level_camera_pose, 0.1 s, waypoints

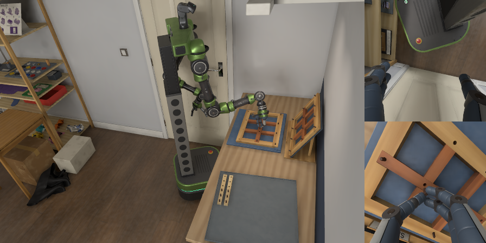R 418 1332 1610, -7 100 6, -31 -8 95, 0, tips 0 -7 145, 12 9 147, -12 4 145. L -40 1521 2088, 7 100 -2, -96 7 27, 126, tips 0 75 145, 12 -74 147, -12 -74 147. Base. Camera 2205, -8 60 80, 99 13 0
R605833653493600506469492595000t500500500i500500500m500500500 L490880772507600498404507527126t500500500i500500500m500500500 B500500500

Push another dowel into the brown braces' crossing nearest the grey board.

R605839653491599506469491595000t500505498i500489495 B500501500
